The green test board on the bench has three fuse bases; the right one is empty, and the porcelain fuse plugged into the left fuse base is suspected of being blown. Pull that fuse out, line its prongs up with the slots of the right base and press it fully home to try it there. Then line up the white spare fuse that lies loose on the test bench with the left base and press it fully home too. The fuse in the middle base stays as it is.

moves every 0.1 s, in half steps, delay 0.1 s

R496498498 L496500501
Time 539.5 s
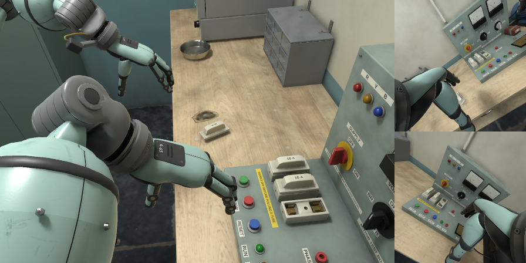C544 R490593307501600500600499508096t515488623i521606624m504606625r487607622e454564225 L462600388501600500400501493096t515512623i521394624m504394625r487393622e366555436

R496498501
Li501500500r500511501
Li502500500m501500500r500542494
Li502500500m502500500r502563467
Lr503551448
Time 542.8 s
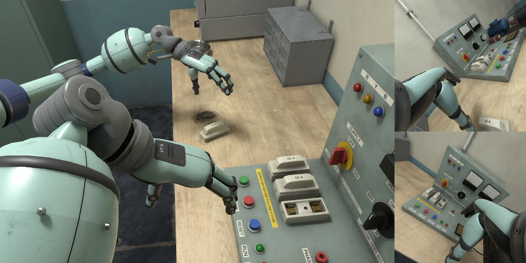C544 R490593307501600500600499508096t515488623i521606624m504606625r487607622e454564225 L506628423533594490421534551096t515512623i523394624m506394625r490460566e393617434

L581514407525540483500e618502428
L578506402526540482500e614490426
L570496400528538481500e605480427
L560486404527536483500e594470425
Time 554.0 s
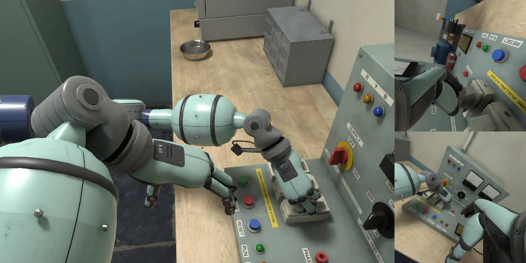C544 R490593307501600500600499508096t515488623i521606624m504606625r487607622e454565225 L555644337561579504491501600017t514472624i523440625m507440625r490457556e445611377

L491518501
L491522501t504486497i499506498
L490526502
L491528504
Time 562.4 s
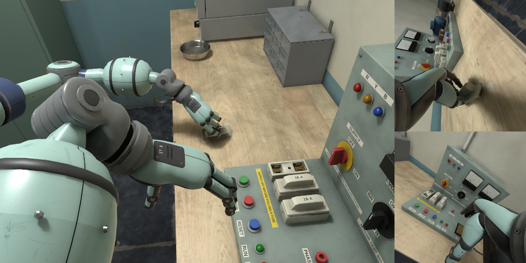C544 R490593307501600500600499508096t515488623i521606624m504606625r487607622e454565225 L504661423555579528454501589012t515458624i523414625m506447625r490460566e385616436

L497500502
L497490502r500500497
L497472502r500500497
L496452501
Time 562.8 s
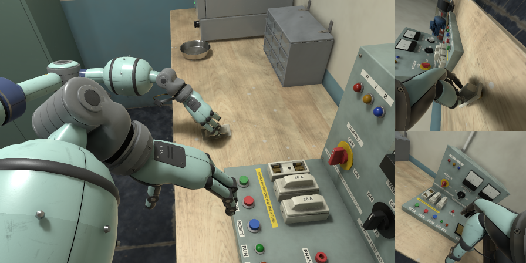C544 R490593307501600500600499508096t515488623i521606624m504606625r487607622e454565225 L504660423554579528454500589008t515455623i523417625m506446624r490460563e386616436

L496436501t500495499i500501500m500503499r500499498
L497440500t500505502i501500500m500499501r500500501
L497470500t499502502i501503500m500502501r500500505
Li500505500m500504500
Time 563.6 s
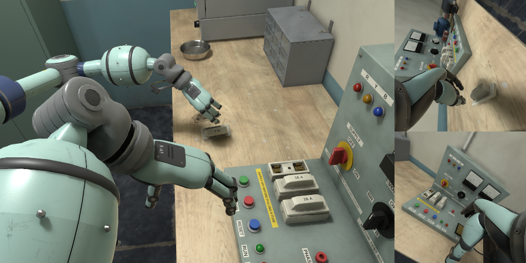C544 R490593307501600500600499508096t515488623i521606624m504606625r487607622e454565225 L504648423554579529454500589006t515458625i524425625m506448626r490460566e386612437

L497500495506502501500t500510499i500513500m500490500
L499504491515506504500t500513500i500507500m500487500
L500508486522510507500t500515500i500499500m500487500
L502510482528514509500t500513500i500492500m500488500
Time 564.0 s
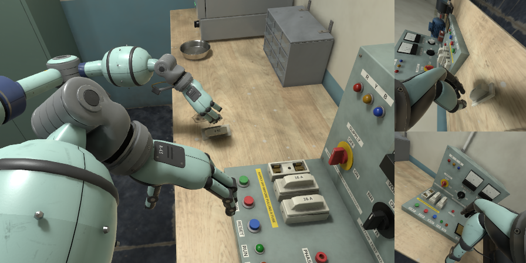C544 R490593307501600500600499508096t515488623i521606624m504606625r487607622e454565224 L505649422553578533457492590016t515468625i524436626m506438625r490460566e387612437

L502512479531514510500t500509500
L502512479533514509500
L501512480534514510500i500498500
L501512480534514510500
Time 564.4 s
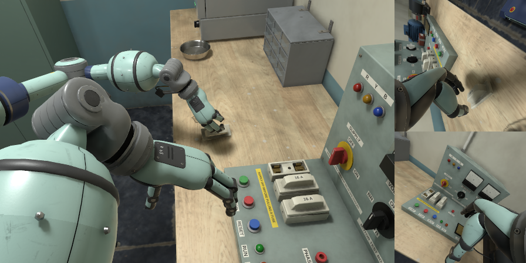C544 R490593307501600500600499508096t515488623i521606624m504606625r487607622e454565224 L506652418552573545468467589035t515478625i524428626m506428625r490460566e393613435

L502514479533514509500
L502514479531514510500
L500510483526512509500
L499508488519510506500
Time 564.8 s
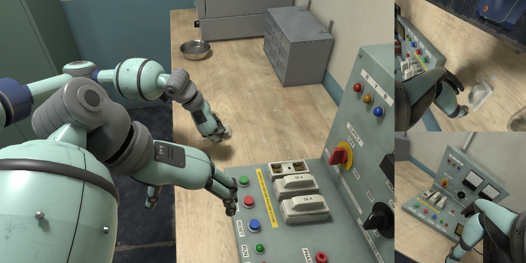C544 R490593307501600500600499508096t515488623i521606624m504606625r487607622e454565224 L507655414552564556480445581036t515479625i524428626m506428625r490460566e400614431

L498504494511506502500
hold
L496498498
L497498500500498500500
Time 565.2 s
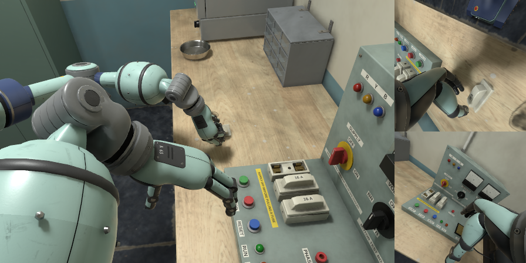C544 R490593307501600500600499508096t515488623i521606624m504606625r487607622e454565224 L507656413553561559484439577036t515479625i524428626m506428625r490460566e402615430

L497498500
hold
hold
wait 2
L494500499
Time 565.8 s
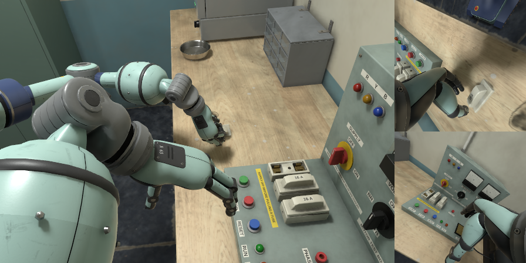C544 R490593307501600500600499508096t515488623i521606624m504606625r487607622e454565224 L507656413553561559484439577036t515479625i524428626m506428625r490460566e403615430

hold
hold
L495508506t500499500i500501500m500501500
L494518512
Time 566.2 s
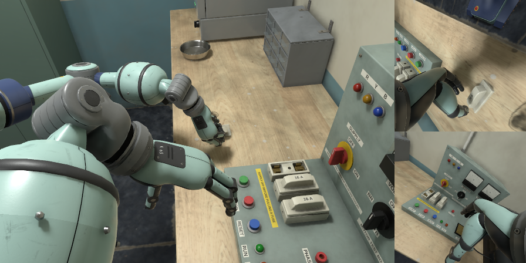C544 R490593307501600500600499508096t515488623i521606624m504606625r487607622e454565224 L507656412553561559484439577036t515479625i524428626m506428625r490460566e402615430

L493522515501500502500
L493520515
L492520513
L494518512
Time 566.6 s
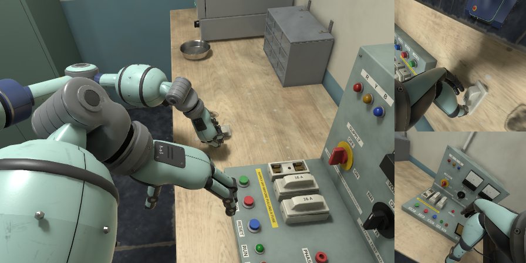C544 R490593307501600500600499508096t515488623i521606624m504606625r487607622e454565224 L506661415552561560484438577034t515478625i524428626m506429625r490460566e401616430

L495510506
hold
L497498500
Lt500498500i500503500m500502500
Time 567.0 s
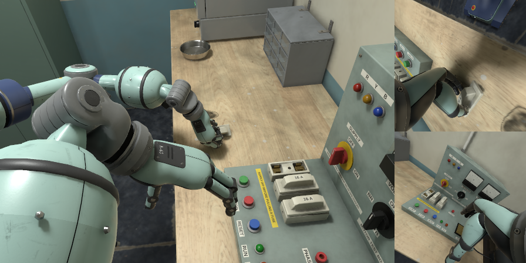C544 R490593307501600500600499508096t515488623i521606624m504606625r487607622e454565224 L506664417552561560484438577034t515478625i524429626m506429625r490460566e400617430

Lt500494500i500506500m500505500
Li500506500m500505500
Lt500495500i500506500m500505500
Lt500499500i500506500m500505500
Li500506500m500505500
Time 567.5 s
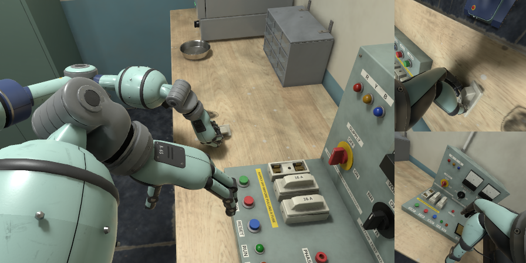C544 R490593307501600500600499508096t515488623i521606624m504606625r487607622e454565224 L506663417552561560484438577022t515473625i524436626m506435626r490460566e400617430

Lt500501500i500506500m500506500
Li500501500m500506500
Lt500497499i499503499m500501499
Lt500490498i499504499m500501499r500500499
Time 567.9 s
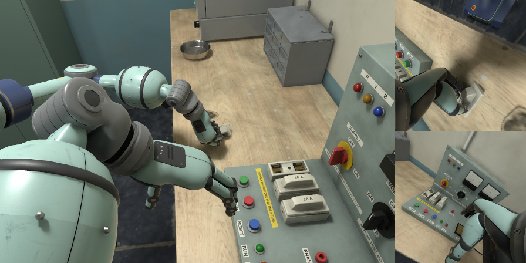C544 R490593307501600500600499508096t515488623i521606624m504606625r487607622e454565224 L506664417552561560484438577020t515475625i524440626m506440626r490460566e400617430

Lt501485497i499507498m500503498r500500497
Lt501484496i499508497m499506497
Lr500500497
Lt501486496m499507497r500500497
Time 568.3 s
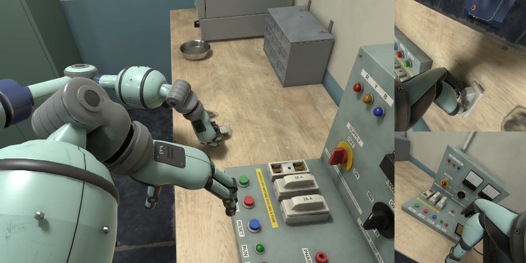C544 R490593307501600500600499508096t515488623i521606624m504606625r487607622e454565224 L506664417552561560484438577017t515472625i524440626m507439626r490460563e400617430

hold
Lr500500497
hold
Lr500499497
hold
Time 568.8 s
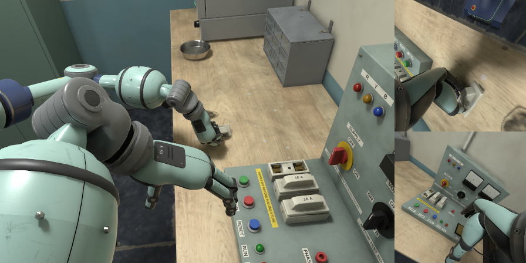C544 R490593307501600500600499508096t515488623i521606624m504606625r487607622e454565224 L506664417552561560484438577017t515472624i524440626m506440625r490459559e400617430

L497496500
Lr500499498
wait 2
L497484500
L497472500
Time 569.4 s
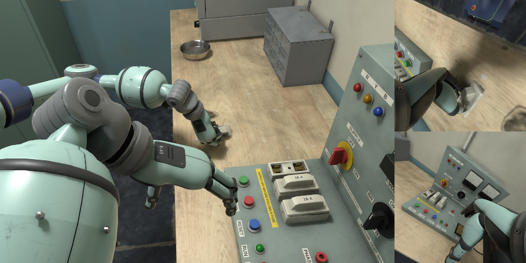C544 R490593307501600500600499508096t515488623i521606624m504606625r487607622e454565224 L506663417552561560485438577017t515472624i524440626m506439625r490458556e400617430

L497466500
L497466500496500498500
L499460498486502498500
L500456497479504498500
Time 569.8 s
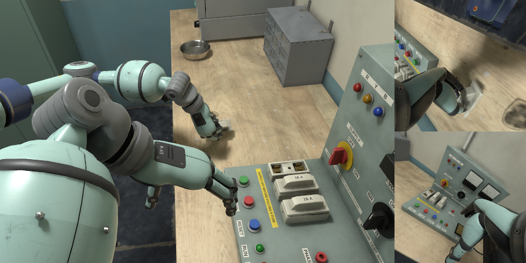C544 R490593307501600500600499508096t515488623i521606624m504606625r487607622e454565224 L506656417553562558484440578017t515472624i524440626m506439625r490458556e400615431

L503450498473504497500
L503448498471504496500
L503448498471504496500
L503452498473504497500
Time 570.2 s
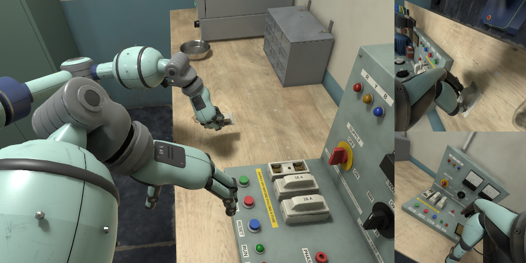C544 R490593307501600500600499508096t515488623i521606624m504606625r487607622e454565224 L507646416556571542486458590017t515472624i524440626m506439625r490458556e399612432

L502464499479504498500
L499476498486502498500
L496488498
L497494500
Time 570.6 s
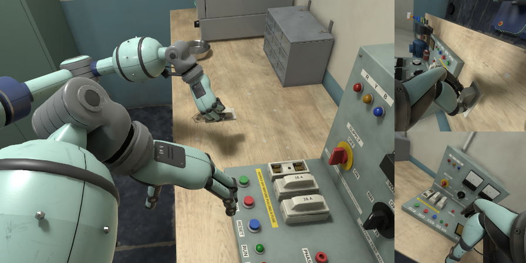C544 R490593307501600500600499508096t515488623i521606624m504606625r487607622e454565224 L508640415558575531487471595017t515472624i524440626m506439625r490458556e400611433

hold
hold
L496498501
hold
hold
L496498501
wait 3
L509486484497500500500
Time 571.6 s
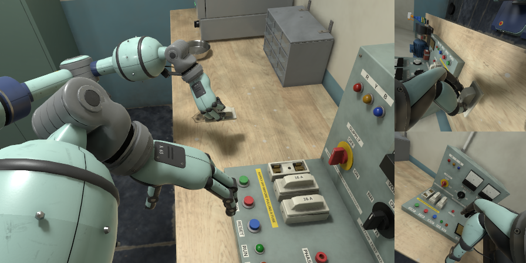C544 R490593307501600500600499508096t515488623i521606624m504606625r487607622e454565224 L508639415558575531487471595017t515472624i524440626m506439625r490458556e400611433

L524474468493500500500
L542466449490500500500
L555464435489502498500e583496447
L562474425488502496500
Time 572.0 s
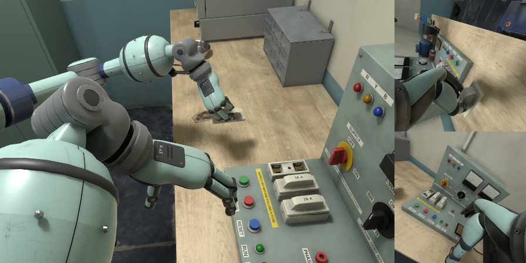C544 R490593307501600500600499508096t515488623i521606624m504606625r487607622e454565224 L516634407558577526488476596017t515472624i524440626m506439625r490458556e407611429

L564486424486500498500
L564496421484502499500
L564496424486502498500
L563496422486500498500
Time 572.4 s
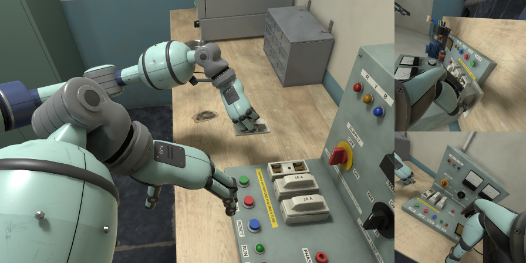C544 R490593307501600500600499508096t515488623i521606624m504606625r487607622e454565224 L531632390559579517489487599017t515472624i524440626m506440625r490458556e422610417

L563496422486502498500
L559496424488502496500
L551498430488500496500
L532510451491500497500
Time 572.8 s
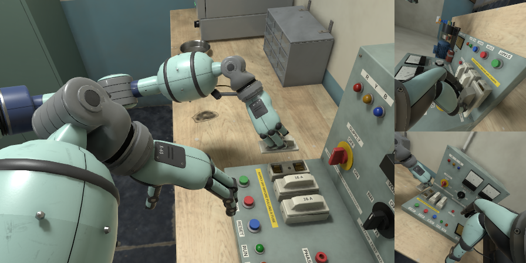C544 R491593307501600500600499508096t515488623i521606624m504606625r487607622e454565224 L546632373560580508490497599017t515472624i524440626m506440625r490458556e435609401

L513522474
L499528491499500498500
L493526497
L491514501
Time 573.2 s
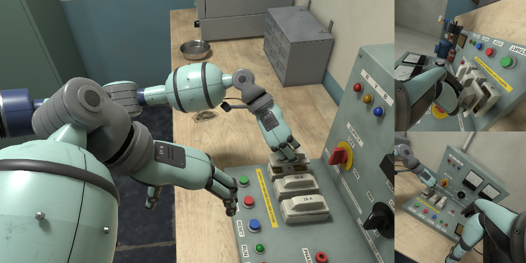C544 R490593307501600500600499508096t515488623i521606624m504606625r487607622e454565224 L551638368560580505490501600017t515472624i524440626m506440625r490458556e440609393

hold
hold
hold
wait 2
L491496497
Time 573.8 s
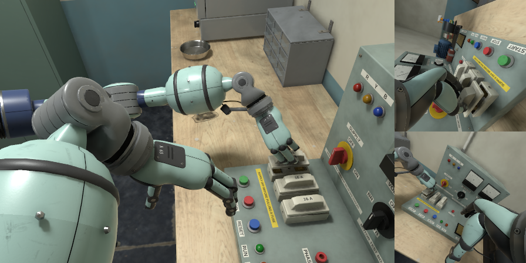C544 R490593307501600500600499508096t515488623i521606624m504606625r487607622e454565224 L551639368561579505490501600017t515472624i524440626m506440625r490458556e440610393

hold
L492494499
hold
hold
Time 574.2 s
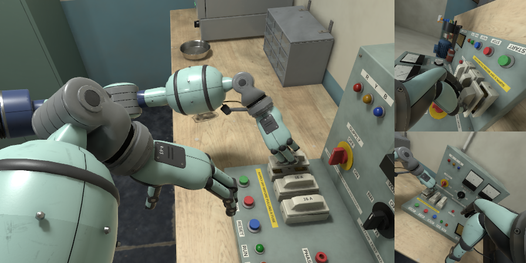C544 R490593307501600500600499508096t515488623i521606624m504606625r487607622e454565224 L551639368561579505490501600017t515472624i524440626m506440625r490458556e440610393

hold
L493498497
L496500498
L496502498
L492504499
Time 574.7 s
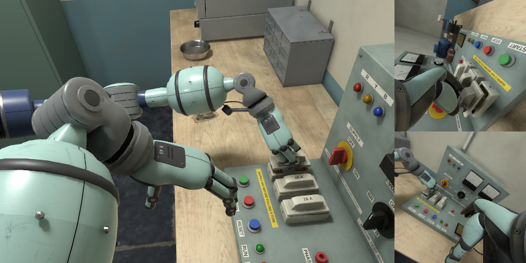C544 R490593307501600500600499508096t515488623i521606624m504606625r487607622e454565224 L552640368561579505491501600017t515472624i524440626m506440625r490458556e440609391

L490506500
L490506500
L490506500
L489506498
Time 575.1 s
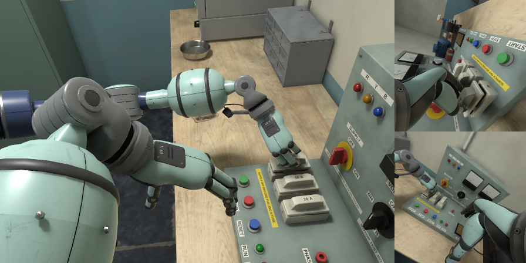C544 R490593307501600500600499508096t515488623i521606624m504606625r487607622e454565224 L552642368560579505490501600017t515472624i524440626m506440625r490458556e440610391

L489508498
L489506498t500486496i498509497m500506498r500499500
L489506498
L489508498
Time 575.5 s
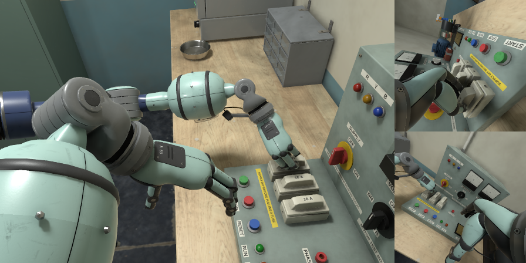C544 R490593307501600500600499508096t515488623i521606624m504606625r487607622e454565224 L552644368561579505490501600017t514472624i524440626m506440625r490457556e440611391

L489512498
L490516500
L490520500
L490522500t503485496i499507498m500504498
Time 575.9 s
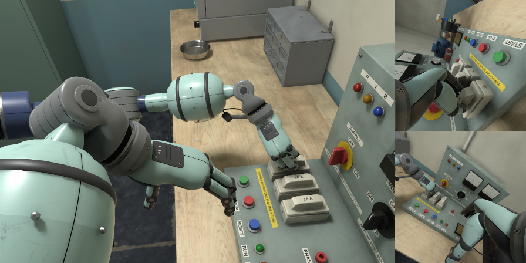C544 R490593307501600500600499508096t515488623i521606624m504606625r487607622e454565224 L552645368561579505490501600017t513473624i523441625m506440625r490457556e440612391

L490524500
L488528501501500502500
L490532502t505485496
L491536501
